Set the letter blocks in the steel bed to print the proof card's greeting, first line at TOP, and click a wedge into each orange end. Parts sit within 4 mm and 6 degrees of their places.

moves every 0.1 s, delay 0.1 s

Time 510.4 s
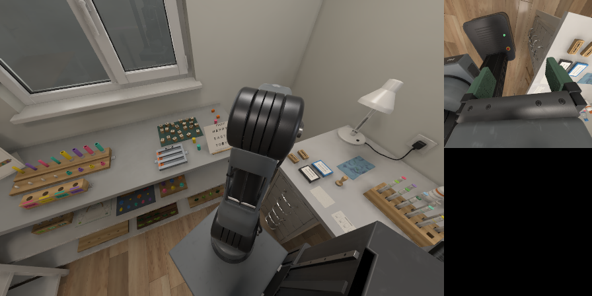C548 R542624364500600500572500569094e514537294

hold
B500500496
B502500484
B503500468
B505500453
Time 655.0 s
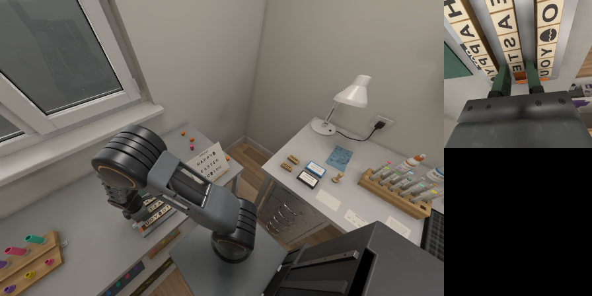C548 R411677304500600501569501427030e456556292

R500485502500499499500
R498489508500494499500
R494493516500489500500
R489497527500481500500
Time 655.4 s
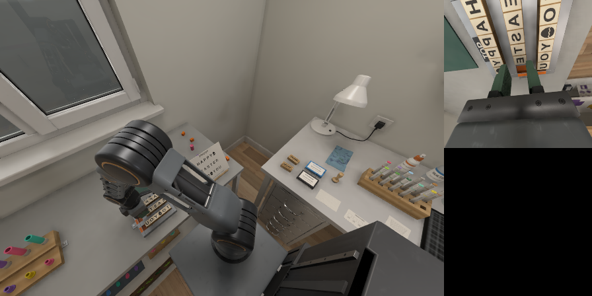C548 R410671306500600501573500432030e459553292

R485500538500473500500
R481501548500466500500
R479502554500461500500
R478504555500460500500
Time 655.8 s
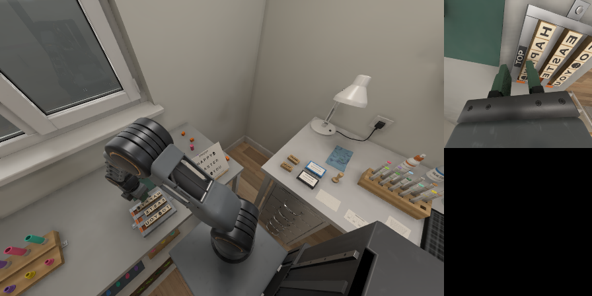C548 R402671324500600500595500470030e456558299

R478506554500461500500
R481507547500466500500
R485507538500472501500
R490506526501481501500
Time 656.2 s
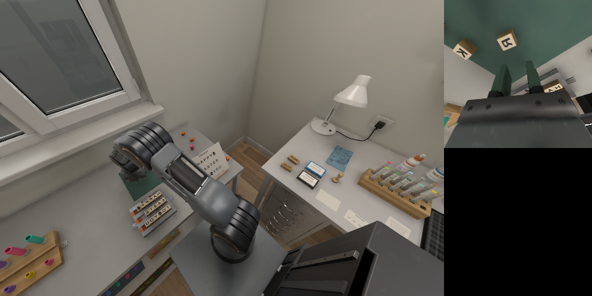C548 R394674346501600500597500525030e451570311

R494504516501488500500
R497502507
hold
hold
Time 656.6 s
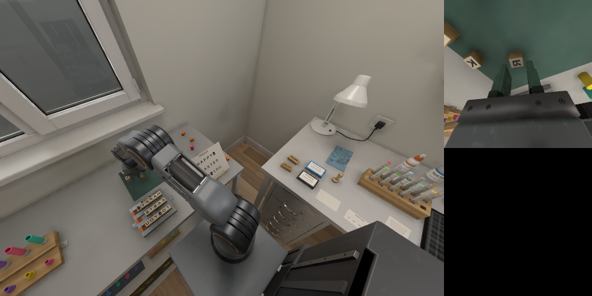C548 R391675353500600500592500539030e450576316

hold
R499504499
R499508499500499500500
R500510500
R500510500500500500489
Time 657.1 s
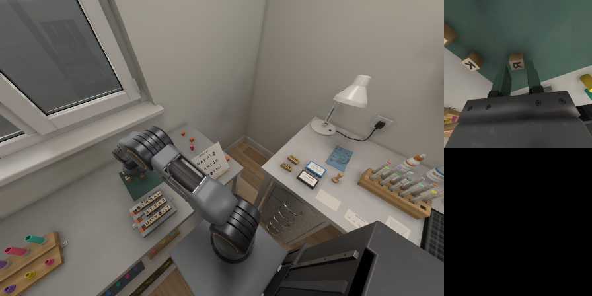C548 R391678352500600500592500540030e449577316

R500507500
R500504500
hold
hold
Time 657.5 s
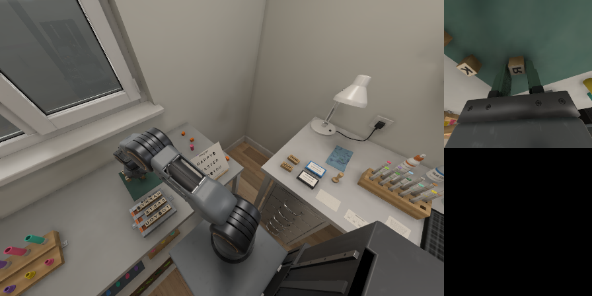C548 R391681352500600500592500540026e448579316

hold
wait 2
R500492500
R500485500
R500480500
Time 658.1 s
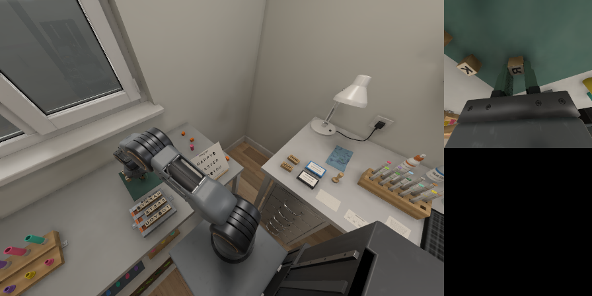C548 R391679352500600500592500540023e449578316

R500478499500501500500
R503481492499505500500
R505486483499511499500
R508491470499519498500
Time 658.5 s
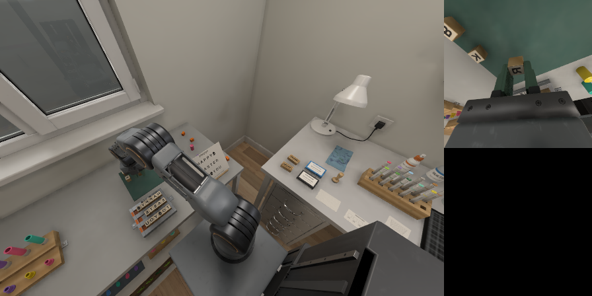C548 R391670351500600500593500537023e451572314

R511494458498527498500
R514498448498534497500
R517501443498538496500
R517504440499540495500
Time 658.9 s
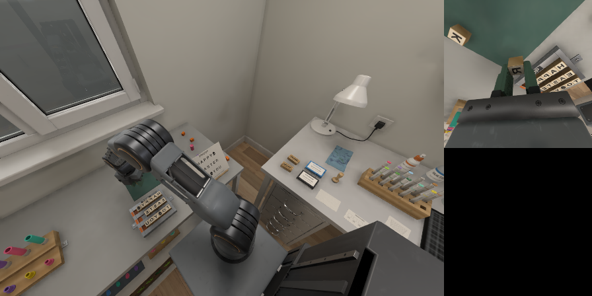C548 R396668333503600497600497498023e454563305

R517505441499539495500
R515507448499534495500
R512507458499528496500
R507505472500519497500
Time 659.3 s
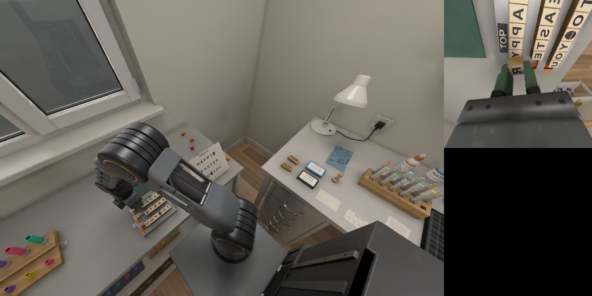C548 R404670308507600494582490444023e455557295

R505503483500511498500
R502502493499506499500
R500501498
R500500500500500500500
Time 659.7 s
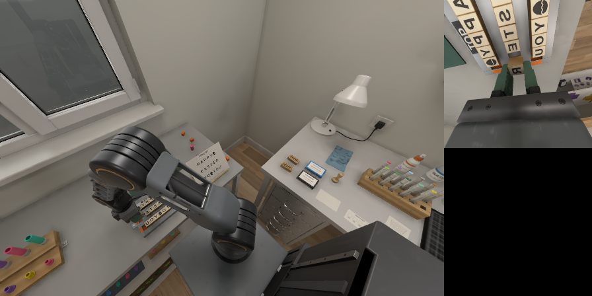C548 R406671299509599492569488428023e455556291

hold
R500501501
R500506502
R501510502500500501500
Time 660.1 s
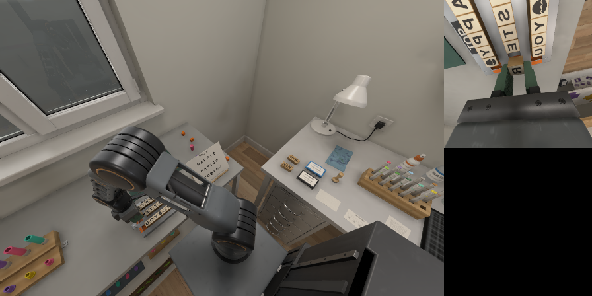C548 R406672299509599492569488428023e455557291

R502510501
R502508501
R500506501
R499504501
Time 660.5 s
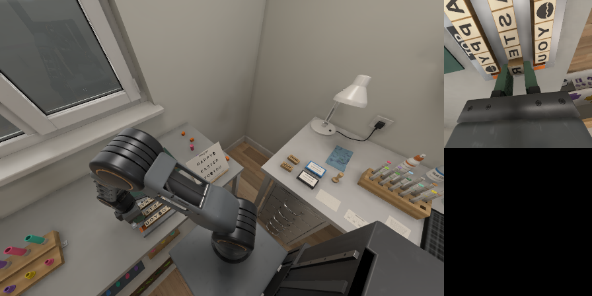C548 R407676300508599492569489428023e453558292

R499502501
R499501502501500501500
R500503501503500503500
R500504500505499505500
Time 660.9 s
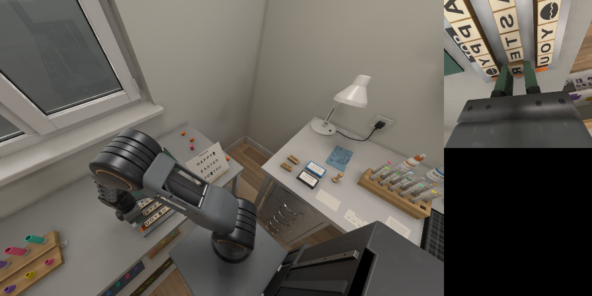C548 R407677300508599492569489428023e452559292

R501505500506499505500
R501504500505500505500
hold
hold
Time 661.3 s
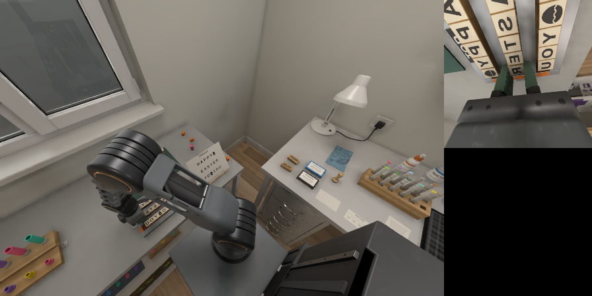C548 R407679300500600500570500428023e453558290

hold
R500501500500500500510
R500501500500500500507
R500500500
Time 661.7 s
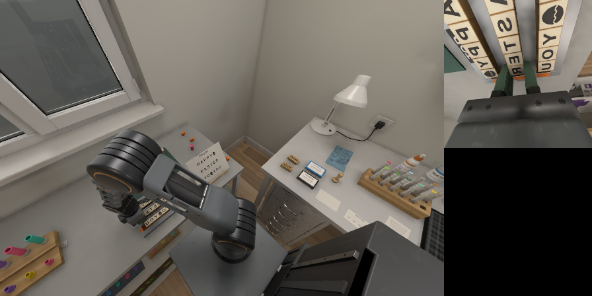C548 R407679300500600500569500428023e453558290

hold
hold
hold
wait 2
R500493500
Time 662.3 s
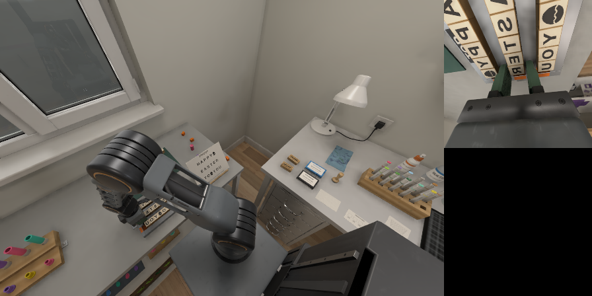C548 R407679300500600500569500428030e453558290

R500486500
R501483500
R501485501
R502489507500497500500
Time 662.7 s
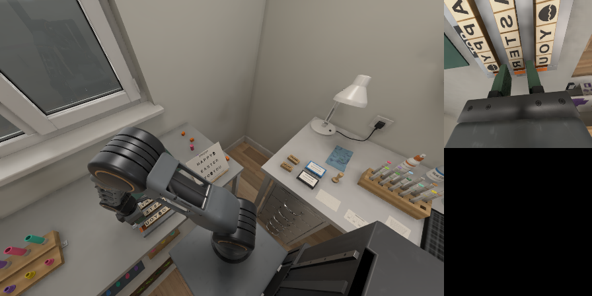C548 R407674300500600500569500428030e456555290

R505493516500494500500
R509497528500490500500
R514500538500486500500
R517500547500482500500
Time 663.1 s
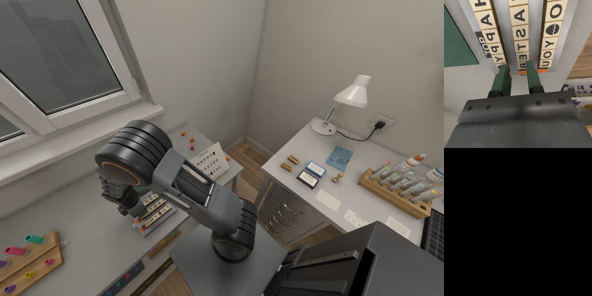C548 R409671307500600500576500435030e459553293

R518500553500480500500
R519501556501479500500
R519500556501478500500
R520500556500478500500
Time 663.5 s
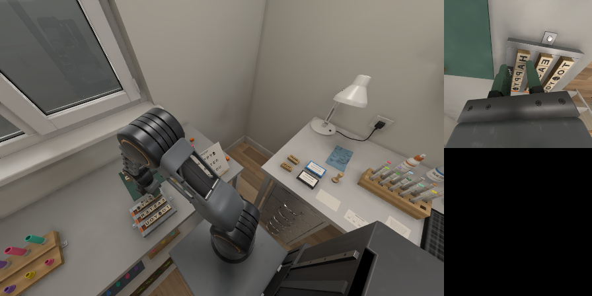C548 R417671330499600500592501460030e463554304

R519500556500479500500
R519500556501479500500
R519500556501479499500
R519500556501479499500
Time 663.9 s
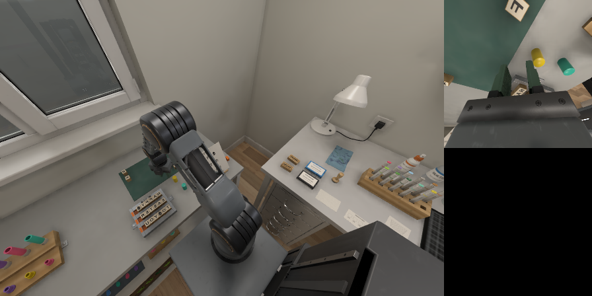C548 R426671355499600499600501492030e468558316

R519500556501478500500
R519500555500478500500
R519500556500479500500
R519501556501479500500
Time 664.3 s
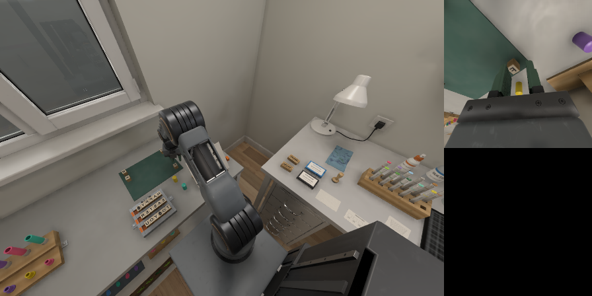C548 R434671380500600499597501524030e472565328

R519501555501479500500
R519501556501479500500
R519502555501479500500
R516504547500481500500
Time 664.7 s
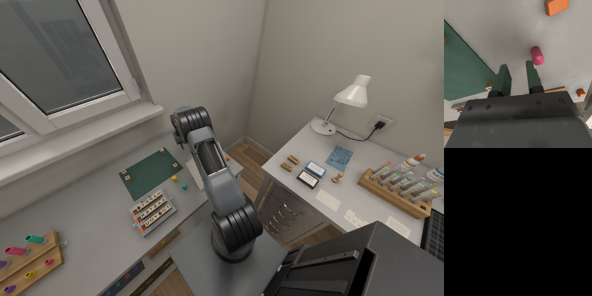C548 R443671405500600499584501554030e476577340

R512506538500485500500
R508507526501490500500
R505507515501494500500
R502505507
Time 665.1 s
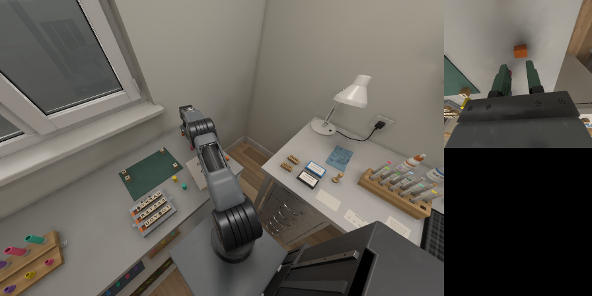C548 R449674422500600499570501572030e479594348

R500504502
hold
hold
hold
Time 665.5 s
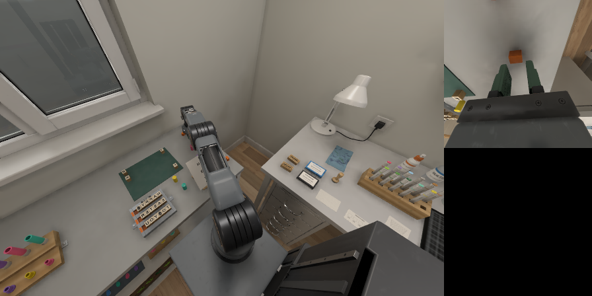C548 R449676424500600499568501573030e479597350

R498502500500502499500
R497504499501504499500
R498508499
R500509500
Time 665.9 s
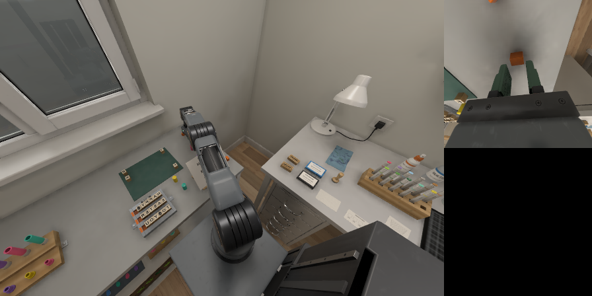C548 R448677423501600500570499571030e479598349

R500511500
R500509500500500500484
R500506500
R500503500
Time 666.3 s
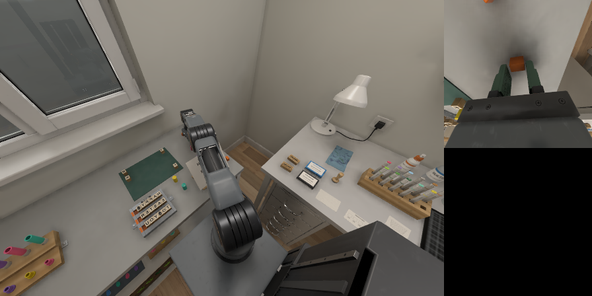C548 R448681423501600500571499571030e479601350

hold
hold
hold
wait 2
R500493500
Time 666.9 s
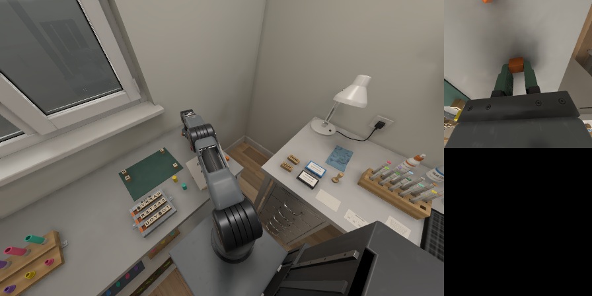C548 R448682423501600500571499571023e478601350

R500484499
R497477493500503500500
R493476485499506500500
R488479474499510499500
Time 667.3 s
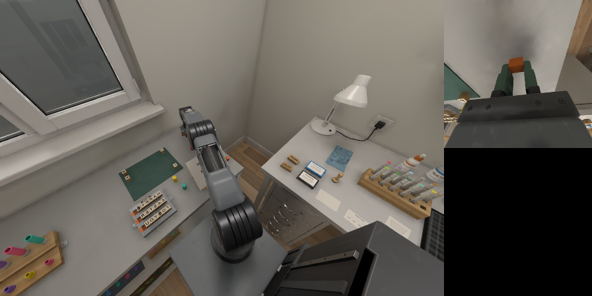C548 R447674421501600500573499569023e478595349

R483485463499514499500
R479490454499518499500
R477494448499520499500
R476497446499520498500
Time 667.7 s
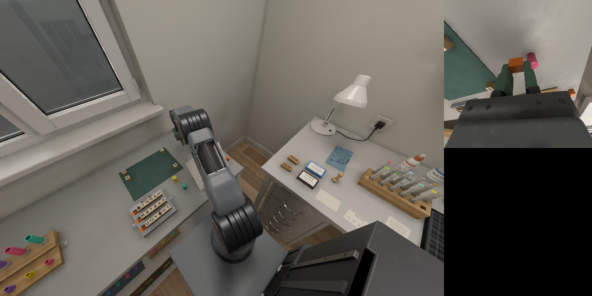C548 R440668404502600499587499550023e475579340

R475499446498520498500
R475500447498521499500
R476500447499521499500
R476499446499521498500
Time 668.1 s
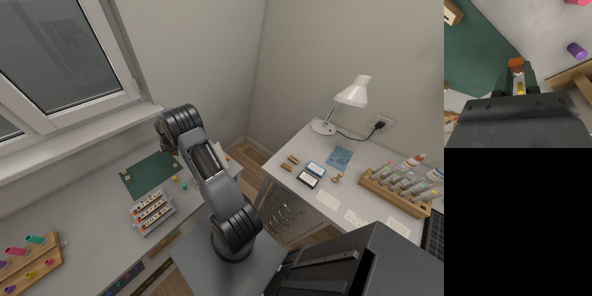C548 R429668379503600497598497520023e470567329

R475499447499521498500
R475500447500521498500
R475500447500521498500
R476500446499520498500
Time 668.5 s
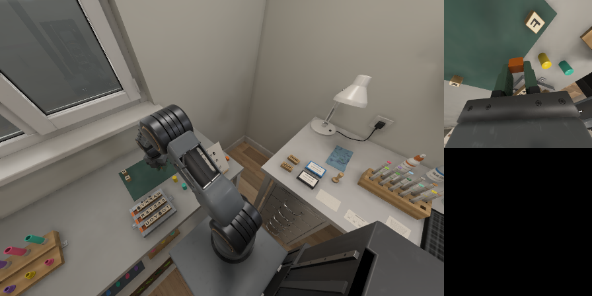C548 R418667355506600496599494488023e464561318

R476500447499520498500
R475501447500521498500
R475502447500521498500
R475503447500521498500
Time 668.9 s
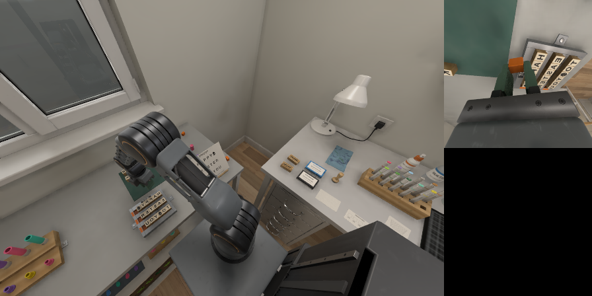C548 R407668331507600494590491458023e459559307

R476505448500520498500
R479507455500518498500
R483507464499514498500
R488506476499510499500
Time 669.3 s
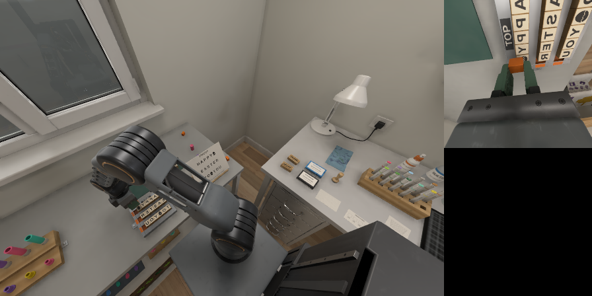C548 R398670310509599492574488434023e452561297

R493504486500506500500
R498502493500503500500
hold
hold
